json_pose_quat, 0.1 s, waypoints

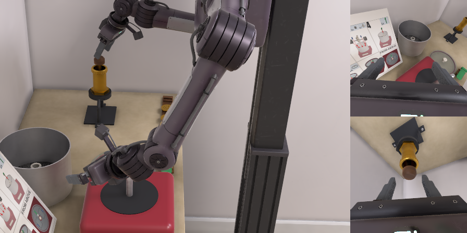R 447 -302 268, 41 -15 -90, 34 94 0, 60. L 371 374 281, 60 -58 -55, -65 -76 9, 110. Base. Camera 147 1492 1141, 2 -85 -53, -100 -5 5
{"right": {"position": [0.447, -0.302, 0.268], "rotation": [0.220, 0.170, 0.960, -0.041], "gripper": 0.060}, "left": {"position": [0.371, 0.374, 0.281], "rotation": [0.203, 0.833, -0.284, 0.430], "gripper": 0.110}, "base": [0.000, 0.000, 0.000]}

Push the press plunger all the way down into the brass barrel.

{"right": {"position": [0.396, -0.292, 0.282], "rotation": [0.218, 0.171, 0.960, -0.040]}, "left": {"position": [0.369, 0.374, 0.282], "rotation": [0.202, 0.833, -0.284, 0.431]}}
